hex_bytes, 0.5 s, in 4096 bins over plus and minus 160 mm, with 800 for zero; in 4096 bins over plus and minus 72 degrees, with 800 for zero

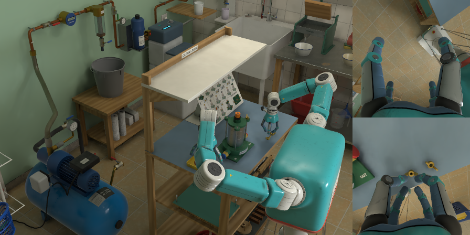R 550 1422 2030, 0 100 0, 94 0 -33, 24, tips 0 -19 123, 19 0 123, 0 19 123, -18 0 124. L 134 1174 1463, 0 100 0, 47 0 88, 126, tips 0 73 123, 73 0 123, 0 -73 123, -73 0 123. Base. Camera 1486, 0 55 84, 100 0 0

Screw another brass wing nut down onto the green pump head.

80880384D8048027EECCC8007F480080E8007FF80080D7FA7F4800800800800800800800800000800800800800800800800800800800800800800800800
